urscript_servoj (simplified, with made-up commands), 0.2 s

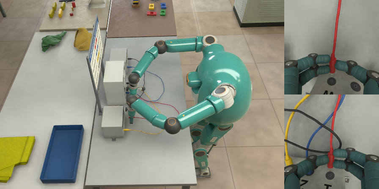R joints 96 25 -87 64 86 -81 -36, 560 -45 889, 11 -15 -98, -8 98 -16, 5, tips 0 -13 129, 12 11 130, -12 9 131. L joints 77 45 -63 78 85 -76 -45, 560 130 891, 9 -22 -97, 4 98 -21, 6, tips 0 14 129, 12 -10 129, -12 -9 131. Torso joints 481. Base. Camera 435 1290 2385, 3 -67 -74, -100 0 -4
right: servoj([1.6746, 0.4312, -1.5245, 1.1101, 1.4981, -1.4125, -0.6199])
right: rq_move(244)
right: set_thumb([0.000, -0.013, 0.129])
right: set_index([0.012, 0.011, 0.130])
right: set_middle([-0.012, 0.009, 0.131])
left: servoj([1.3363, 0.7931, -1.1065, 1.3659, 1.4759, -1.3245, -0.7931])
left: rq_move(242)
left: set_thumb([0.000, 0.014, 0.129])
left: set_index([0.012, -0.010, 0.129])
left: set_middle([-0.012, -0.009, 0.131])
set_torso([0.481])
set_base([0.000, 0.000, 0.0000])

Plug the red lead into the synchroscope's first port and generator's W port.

right: servoj([1.6730, 0.4044, -1.5230, 1.0419, 1.4995, -1.4143, -0.6810])
right: rq_move(255)
right: set_thumb([0.000, 0.000, 0.122])
right: set_index([0.012, 0.001, 0.125])
right: set_middle([-0.012, -0.003, 0.125])
left: servoj([1.3500, 0.7774, -1.1182, 1.3283, 1.4666, -1.3088, -0.8013])
left: rq_move(255)
left: set_thumb([0.000, 0.003, 0.123])
left: set_index([0.012, -0.001, 0.124])
left: set_middle([-0.012, 0.000, 0.126])
